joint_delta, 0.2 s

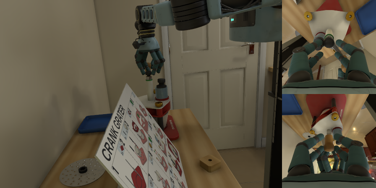R joints 113 60 -125 107 -55 53 30, 459 -171 269, 1 53 -85, -100 2 0, 23, tips 19 -20 131, 19 20 131, -19 20 131, -19 -20 131. L joints 81 0 -82 76 -101 95 37, 450 -78 258, 0 0 -100, 79 -62 -1, 32, tips 19 24 131, 19 -24 131, -19 -24 131, -19 24 131. Torso joints 810. Base. Camera 485 810 414, 2 -96 -27, -99 1 -10

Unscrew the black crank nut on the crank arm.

R500500500500500500500501t500500500i500501500m500483494r500520492 L512528483542518491133501t500500500i500500500m500500500r500500500 B500500500
